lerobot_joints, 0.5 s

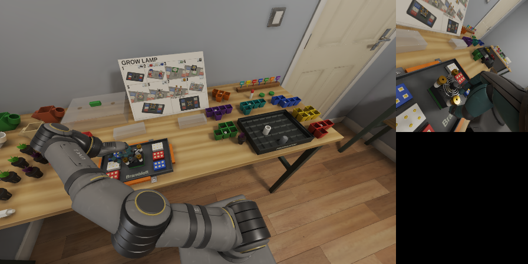R joints 93 -55 114 58 14 106 109, 371 325 79, 0 0 -100, 20 -98 0, 17, tips 13 19 105, 13 60 105, 5 36 60. Torso joints 398. Base. Camera 16 139 549, 65 -18 -74, -26 -96 0
{"j1.pos": 93.1, "j2.pos": -55.4, "j3.pos": 113.7, "j4.pos": 57.5, "j5.pos": 14.3, "j6.pos": 105.9, "j7.pos": 109.2, "grip.pos": 21, "thumb_x.pos": 12.8, "thumb_y.pos": 18.6, "thumb_z.pos": 104.5, "index_x.pos": 12.9, "index_y.pos": 60.1, "index_z.pos": 105.2, "middle_x.pos": 5.2, "middle_y.pos": 36.4, "middle_z.pos": 59.9, "t1.pos": 398.4, "forward.pos": 0.0, "left.pos": 0.0, "turn_left.pos": 0.0}

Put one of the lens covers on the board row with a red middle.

{"j1.pos": 81.0, "j2.pos": -40.3, "j3.pos": 107.5, "j4.pos": 78.3, "j5.pos": 1.1, "j6.pos": 89.9, "j7.pos": 94.1, "grip.pos": 22, "thumb_x.pos": 12.6, "thumb_y.pos": 18.2, "thumb_z.pos": 104.7, "index_x.pos": 13.0, "index_y.pos": 60.1, "index_z.pos": 105.5, "middle_x.pos": 4.8, "middle_y.pos": 36.1, "middle_z.pos": 61.9, "t1.pos": 398.4, "forward.pos": 0.0, "left.pos": -0.2, "turn_left.pos": 0.0}
